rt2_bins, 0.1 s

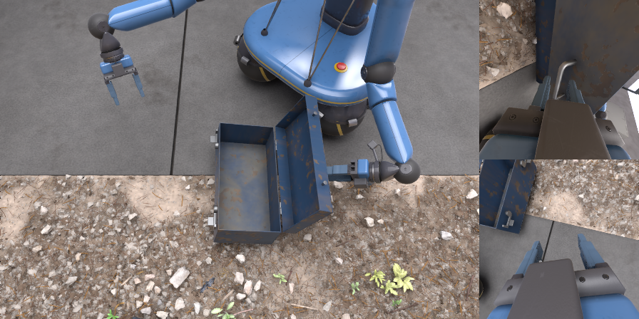R 703 -245 308, 20 53 -82, 93 -36 0, 72. L 410 369 206, 50 -75 -43, 31 -30 90, 35. Camera 1003 543 1267, -35 -34 -87, -70 71 1

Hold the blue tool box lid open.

0 128 128 128 128 128 128 60 131 123 126 128 128 128 160
